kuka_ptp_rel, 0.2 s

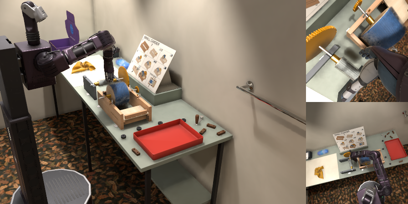R joints 109 6 -125 84 119 -55 157, 503 85 174, 4 70 -71, -5 -71 -70, 81, tips 13 -21 97, 18 99 99, 3 99 100, -10 100 97, -24 94 81. Torso joints 685. Base. Camera -326 -1652 963, 50 73 -47, 83 -56 1

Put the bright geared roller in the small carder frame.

PTP_REL {A1 -4.88, A2 -0.21, A3 0.93, A4 -4.81, A5 -2.63, A6 -0.05, A7 -1.86}
GRIP(80.4)
SET_thumb({thumb_x 0.0, thumb_y 1.2, thumb_z 1.2})
SET_index({index_x 0.0, index_y -7.9, index_z 3.4})
SET_middle({middle_x 0.0, middle_y -8.3, middle_z 3.1})
SET_ring({ring_x 0.0, ring_y -7.6, ring_z 2.3})
SET_little({little_x -0.2, little_y -6.5, little_z 3.9})
